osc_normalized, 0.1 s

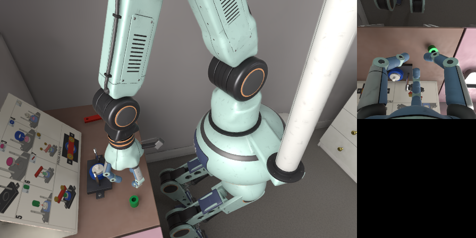R 281 108 70, 0 0 -100, 44 90 0, 37, tips 0 -27 147, 23 13 147, -23 13 146. Base. Camera 247 471 610, -20 -72 -67, -97 22 5

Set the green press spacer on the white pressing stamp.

[-0.014, 0.077, -0.024, 0.000, 0.000, 0.000, 0.48, 0.000, 0.000, 0.000, 0.000, 0.000, 0.000, 0.000, 0.000, 0.000, 0.000, 0.000, 0.000]
